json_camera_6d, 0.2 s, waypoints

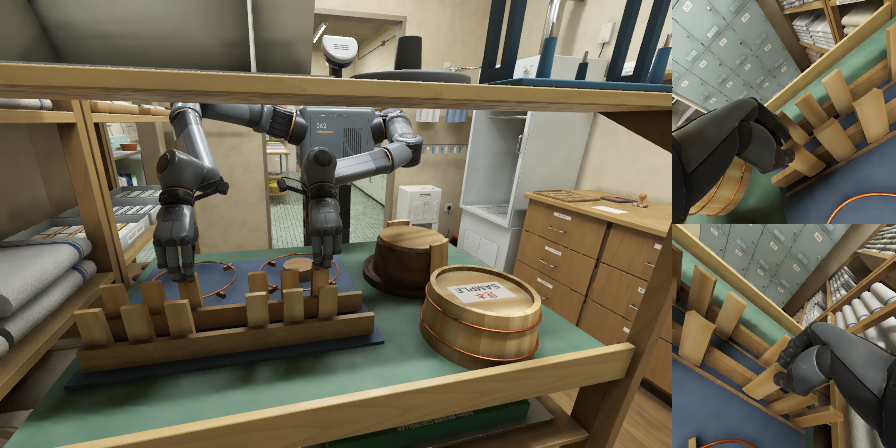R -298 98 609, -1 96 28, 22 28 -94, 6, tips 17 36 123, 25 58 125, 6 58 125, -13 41 64. L -35 81 663, 0 96 29, -21 -28 94, 6, tips 17 -35 123, 24 -58 124, 6 -56 125, -13 -41 64. Base. Camera 1227, 1 -95 -32
{"right": {"position": [-0.298, 0.098, 0.609], "rotation": [0.975, -0.052, 0.215, 0.220, 0.277, -0.935], "gripper": 0.006, "thumb": [0.017, 0.036, 0.123], "index": [0.025, 0.058, 0.125], "middle": [0.006, 0.058, 0.125], "ring": [-0.013, 0.041, 0.064]}, "left": {"position": [-0.035, 0.081, 0.663], "rotation": [-0.978, 0.056, -0.202, -0.210, -0.280, 0.937], "gripper": 0.006, "thumb": [0.017, -0.035, 0.123], "index": [0.024, -0.058, 0.124], "middle": [0.006, -0.056, 0.125], "ring": [-0.013, -0.041, 0.064]}, "base": [0.000, 0.000, 0.000]}

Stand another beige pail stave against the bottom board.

{"right": {"position": [-0.293, 0.060, 0.611], "rotation": [0.942, -0.089, 0.323, 0.335, 0.268, -0.903], "gripper": 0.000, "thumb": [0.019, 0.052, 0.118], "index": [0.024, 0.049, 0.121], "middle": [0.006, 0.049, 0.121], "ring": [-0.013, 0.041, 0.062]}, "left": {"position": [-0.015, 0.046, 0.657], "rotation": [-0.988, 0.039, -0.148, -0.153, -0.283, 0.947], "gripper": 0.000, "thumb": [0.019, -0.049, 0.118], "index": [0.024, -0.051, 0.122], "middle": [0.006, -0.048, 0.121], "ring": [-0.013, -0.041, 0.062]}, "base": [0.000, 0.000, 0.000]}
